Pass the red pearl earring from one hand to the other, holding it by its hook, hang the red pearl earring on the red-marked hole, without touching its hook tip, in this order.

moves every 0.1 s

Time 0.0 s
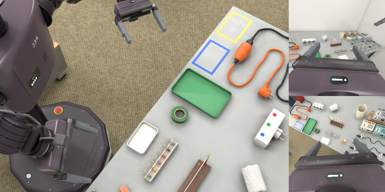C562 R464707320564576503492511401110e356676285 L499719420542517411411490456110e425759509

R499499500 L499499500
R499501500 L499500499500500501500
R500504499501499499460 L500502498500500502460
R503510495503499496460 L502506495501498505460
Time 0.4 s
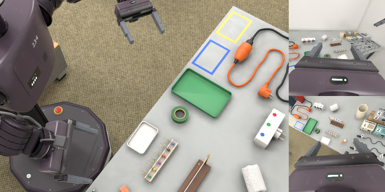C562 R465708319565575505493512401109e356677284 L499720419542519411411488455089e426759509

R506518490504498493460 L504511490502497509460
R506521490504498493460 L504512488502497510460
R507519495503498495460 L504510489501498509460
R506516499502498497460e531553490 L504508492501498508460
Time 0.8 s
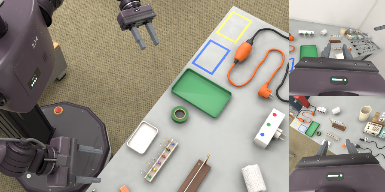C562 R469717316572569512498519402051e365703274 L501725414542527413416476452031e430755512

R505515499502499497460e520544496 L503508494501498508470e507493504
R505519497503500497500e505535502 L503510492501498510500e514487506
R508526497503500497500e501536505 L505514487502497513500
R512530500503500498500 L507517484503496515500
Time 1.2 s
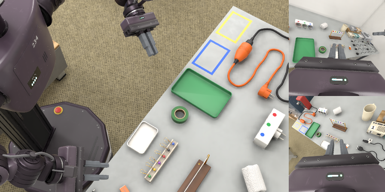C562 R472727315574565515500523403018e370722274 L504730409540536416423463447007e437748514

R515533503503501499500 L508518483503495516500
R516534507502502501500 L507518484502495516500
R516533511501502503500 L507517485502495516500
R514530512501503504500e507480494 L506516487502496515500
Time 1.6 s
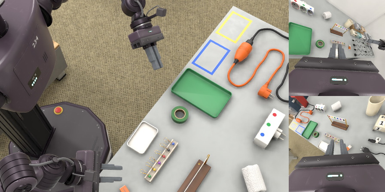C562 R480742319573567515496526403018e370725275 L508738401535549420439448441007e449739514

R511524509500503504500e517497496 L504512489501497511500
R509518509499503504500e528514499 L503510491501498509500
R508517511500502504500e530518502 L502509491502498508500
R511522514499503506500e540521505 L503511490502497510500
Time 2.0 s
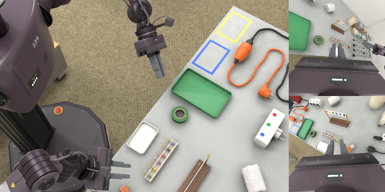C562 R485752323568572512490525404018e380728274 L510744396531556423449441437007e458740508

R514528519498505509500e554521509 L505513487502497513500
R517528523497505510500e557505508 L505514486502497513500
R515525522497505510500e550485505 L504513488502497511500e516498485
R511522520497505510500e544475505 L503510491501497510500e513494490
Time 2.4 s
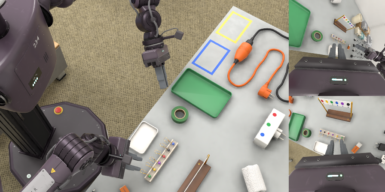C562 R492764332557582504480519404018e403729277 L512750390523563426465434433007e466741499

R510521521497504510500e544471509 L502509491501497510500e513494489
R512523524497505512500e551467516 L502510489502497510500e514495487
R514525526496506514500e556466526 L504512488502497511500e515493486
R513524526496506513500e553469533 L504511490502497511500e513492488
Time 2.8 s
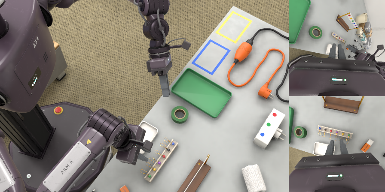C562 R498775343541591496469509405018e426715285 L514755385515568428479431430007e471738495

R511520524496506512500e545475536 L503509491501498509500e511492490
R507514519497505510500e534481532 L501506493501498507500e508494492
R504509514498503507500e523485525 L500504495501499505500
R502505507499502504500e514490516 L499502497
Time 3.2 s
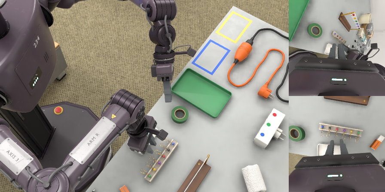C562 R502781351528595489462500407018e441706298 L515758383509570430487431429007e475736491

R500502503e507494509 L499501498500499501500
R499501501500500500500e502495503
Re500500500 L499500500500500500500
hold
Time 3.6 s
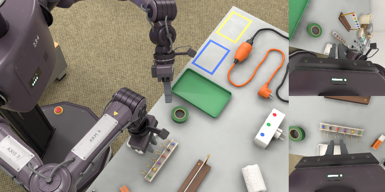C562 R502781351527596489462500408018e442703300 L516758382510570430488430429007e475736491

L498500500
hold
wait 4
R498498500 L498499500
L498498499
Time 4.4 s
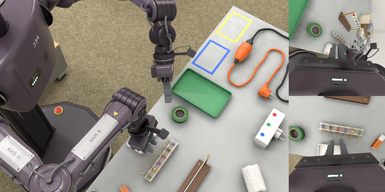C562 R502781351527596489462500408018e442704300 L515758383510570430488431429007e475736491

R498499499
hold
hold
R500501499
